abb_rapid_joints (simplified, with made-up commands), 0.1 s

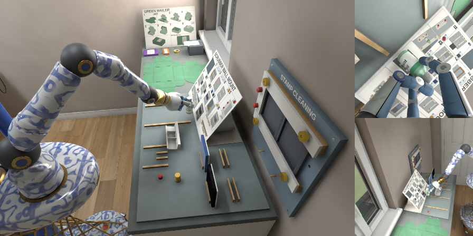R joints -29 44 7 101 20 -18 -20, 619 372 110, 67 40 -62, 54 31 78, 35, tips 0 28 102, 23 8 149, -23 9 149. Torso joints 590. Base. Camera 528 -475 801, 3 74 -67, 100 -9 -4
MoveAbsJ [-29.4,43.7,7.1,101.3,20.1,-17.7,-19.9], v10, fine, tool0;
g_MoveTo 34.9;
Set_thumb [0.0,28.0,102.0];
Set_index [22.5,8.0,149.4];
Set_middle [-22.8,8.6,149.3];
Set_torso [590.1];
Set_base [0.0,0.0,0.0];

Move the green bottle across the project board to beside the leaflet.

MoveAbsJ [-26.4,48.8,10.9,99.2,14.0,-20.7,-19.7], v300, fine, tool0;
g_MoveTo 20.2;
Set_index [9.4,6.1,145.5];
Set_middle [-9.9,6.8,145.5];
Set_base [0.0,-0.1,0.0];
